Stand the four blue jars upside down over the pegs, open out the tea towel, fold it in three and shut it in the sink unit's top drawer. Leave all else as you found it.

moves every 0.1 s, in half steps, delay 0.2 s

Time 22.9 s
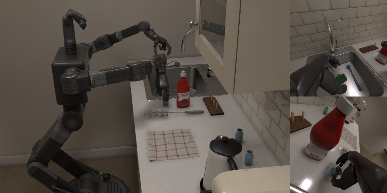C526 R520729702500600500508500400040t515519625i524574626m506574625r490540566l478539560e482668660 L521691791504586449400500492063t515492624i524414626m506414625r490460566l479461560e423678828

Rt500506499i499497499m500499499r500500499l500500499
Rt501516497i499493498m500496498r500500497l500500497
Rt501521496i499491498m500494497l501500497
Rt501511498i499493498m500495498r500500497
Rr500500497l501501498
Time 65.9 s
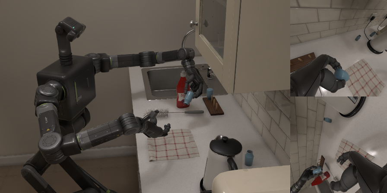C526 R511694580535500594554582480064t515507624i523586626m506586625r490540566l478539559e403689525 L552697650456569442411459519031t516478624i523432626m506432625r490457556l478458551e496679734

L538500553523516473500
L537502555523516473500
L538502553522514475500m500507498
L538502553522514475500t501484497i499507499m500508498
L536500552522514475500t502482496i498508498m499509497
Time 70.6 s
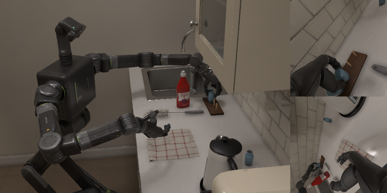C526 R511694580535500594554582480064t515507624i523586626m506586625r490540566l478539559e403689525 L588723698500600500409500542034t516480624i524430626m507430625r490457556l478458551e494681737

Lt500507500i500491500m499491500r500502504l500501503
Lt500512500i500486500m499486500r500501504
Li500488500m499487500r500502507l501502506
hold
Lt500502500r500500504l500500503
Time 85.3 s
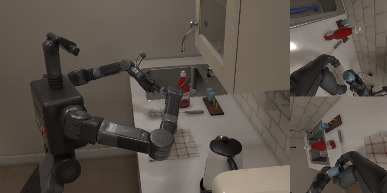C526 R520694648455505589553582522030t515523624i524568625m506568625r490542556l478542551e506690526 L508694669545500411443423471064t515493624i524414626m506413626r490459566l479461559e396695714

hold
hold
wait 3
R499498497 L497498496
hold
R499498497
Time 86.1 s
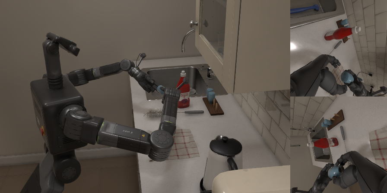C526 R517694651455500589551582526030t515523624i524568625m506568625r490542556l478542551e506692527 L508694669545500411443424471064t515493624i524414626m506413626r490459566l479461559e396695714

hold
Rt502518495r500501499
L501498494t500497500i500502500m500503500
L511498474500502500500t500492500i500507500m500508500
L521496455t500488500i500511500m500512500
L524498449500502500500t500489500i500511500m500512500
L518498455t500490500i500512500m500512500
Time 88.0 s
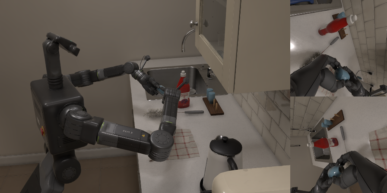C526 R517694651455500589551582526030t516523624i524568625m506568625r490543556l478542551e506692527 L513694659544500410442423472030t515477624i524431625m506432625r490460561l479460555e403696711

hold
B500499495
Lr500499498l500499499 B500497485
B500495473
B500493463
Lr500499499l500499499 B500492453
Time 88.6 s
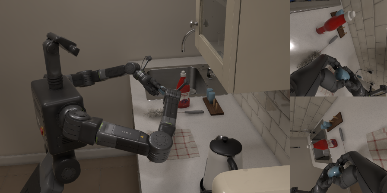C526 R519694647457500590552582524030t516523624i524568625m506568625r490543556l478542551e505692525 L515694655541500409441423473030t515477624i524431625m506432625r490458557l478459552e406696711

B500490444
B500489438
B500487431
B499487426
Rt501517496 B499486423
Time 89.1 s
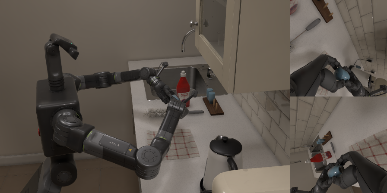C526 R531694616476500597555582513030t516523624i524568625m506568625r490543556l478542551e494692501 L529694625522500402437423486030t515477624i524431625m506432625r490457556l478458551e431696703

B499486422
B500486422
B500486424
B500487428
B499488433
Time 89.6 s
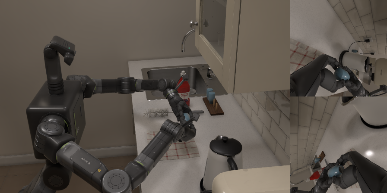C526 R537694568506500600557582497030t516523624i524568625m506568625r490543556l478542551e468692470 L537694577493500400436423505030t515477624i524431625m506432625r490457556l478458551e466696681

B499489439
B500490446
B500492455
B500494465
B500496476
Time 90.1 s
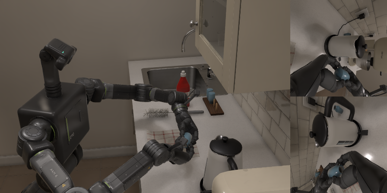C526 R531694531529500596555582484030t516523624i524568625m506568625r490543556l478542551e440692450 L534694539470500405439423519030t515477624i524431625m506432625r490457556l478458551e489696656

B500497486
hold
hold
hold
hold
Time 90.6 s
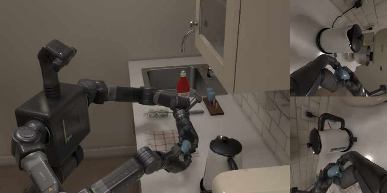C526 R528694521535500594554582480030t516523624i524568625m506568625r490543556l478542551e430692446 L531694529464500407440423523030t515477624i524431625m506432625r490457556l478458551e496696646

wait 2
Rt500510498i499495499m500495499
Rt500501500i500499500m500499500 Lt502483496i498510498
Rt500499500i500501500m500501500
Rt500499500i500502500m500502500
Rt500499500i500502500m500502500
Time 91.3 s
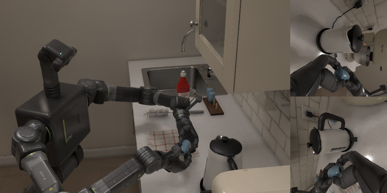C526 R528694521535500594553582480031t516522624i524568626m506569626r490543556l478542551e430692446 L531694529464500407440423523030t515477624i524432625m506432625r490457556l478458551e495696646

Rt500498500i500503500m500503500
Rt500492500i500509500m500508500r500499502l500499501
Rt500488500i500513500m500513500r500498506l501498505
Rt500489500i500513500m500513500r500499504l500499503
Rr500497504l501498505
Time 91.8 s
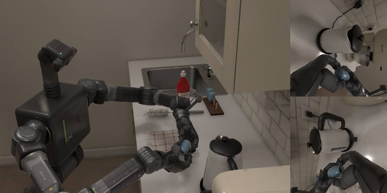C526 R528694521535500594553582480044t515516624i524576626m506576626r490542557l478541552e430692446 L531694529464500407440423523030t516477624i524432626m506432625r490457556l478458551e495696646

Rr500498504l500499504
hold
hold
Rr500500502l501500501
R494498490l501500501
R487498473r500501501
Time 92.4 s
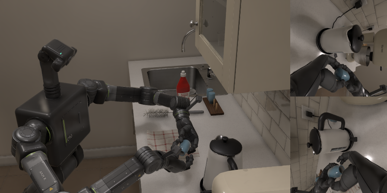C526 R528694521535500594553582480064t515507624i524586626m506586626r490539564l478539558e430692446 L531694529464500407440423523030t516477624i524432626m506432625r490457556l478458551e495696646

R482498457r500501501 L503498515
R479498449 L514498543504500497500
R479496453 L525498574511500496500
R482496464 L532498592520500492500
R489498478 L535498599526502489500
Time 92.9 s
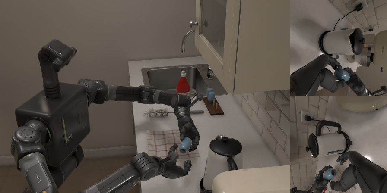C526 R525694511535500594553582480064t515507624i524586626m506586626r490540566l479539559e425693442 L534694535464503407439424521030t516477624i524432626m506432625r490457556l478458551e494696649

R495498488 L536498601529502488500
L536498601530500489500
L535498599531500487500
R498498499 L535498599531502487500e489464526
L535500599531502487500
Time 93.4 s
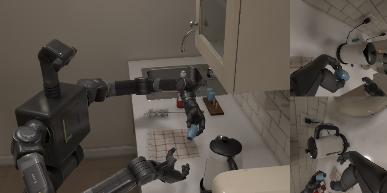C526 R523694507535500594553582480064t515507624i524586626m506586626r490540566l479539559e421693440 L544695563465529411432427503030t516477624i524432626m506432625r490457556l478458551e490688660

L535500599531500487500
L534500596531500487500
L533498598531500487500
L533500598531500487500
L535500599531502487500
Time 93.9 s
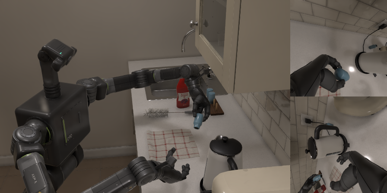C526 R523694507535500594553582480064t515507624i524586626m506586626r490540566l479539559e421693440 L554697590470557424424438483030t516477624i524432626m506432625r490457556l478458551e488680665

L534500596530502489500
L532500595530500489500
L533500593530500486500e496480507
L534500596531500487500
L534500596532500485500
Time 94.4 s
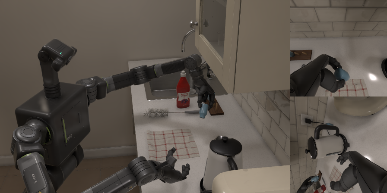C526 R523694507535500594553582480064t515507624i524586626m506586626r490540566l479539559e421693440 L564699618477579444417453468030t516477624i524432626m506432625r490457556l478458551e486676668

L533502593531500487500
L533502593531500487500
L533500593531500487500
L533500593532500485500
L533502593531500487500
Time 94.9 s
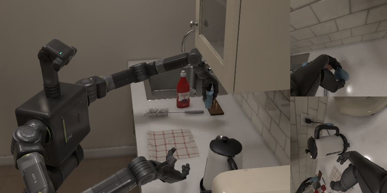C526 R523694507535500594553582480064t515507624i524586626m506586626r490540566l479539559e421693440 L574700645487594469413474458030t516477624i524432626m506432625r490457556l478458551e486673669

L533504593530502486500m500508498
L533506593527502487500
L533510593522500489500e510494489
L533510582515500492500e516492477
L524510564e523488472
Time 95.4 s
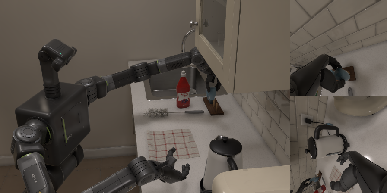C526 R523694507535500594553582480064t515507624i524586626m506586626r490540566l479539559e421693440 L584702673497600495411495455030t516477624i524432626m506432626r490457556l478458551e487672668

L515506537504500497500e520490474
L507500517e511498483
hold
hold
hold
